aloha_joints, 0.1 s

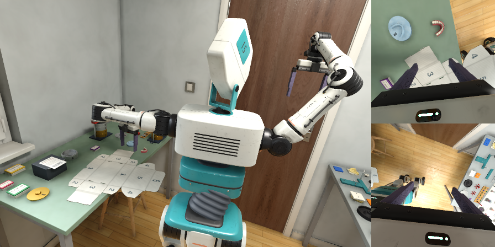R joints 0 146 20 73 -35 115 -172, 337 -386 1355, 0 0 -100, 0 -100 0, 128. L joints 81 88 -95 91 89 -76 -17, 375 554 872, -1 0 -100, -35 -94 0, 103. Torso joints 388. Base. Camera -763 5 1566, 91 15 -38, 19 -98 9
[1.405, 1.530, -1.654, 1.584, 1.558, -1.326, -0.297, 0.81, 0.004, 2.550, 0.355, 1.282, -0.612, 2.009, -3.007, 1.00, 0.388, 0.000, 0.000, 0.000]

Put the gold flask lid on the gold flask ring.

[1.404, 1.540, -1.654, 1.589, 1.558, -1.323, -0.301, 0.81, 0.006, 2.550, 0.354, 1.282, -0.613, 2.011, -3.009, 1.00, 0.388, -0.035, -0.001, 0.077]
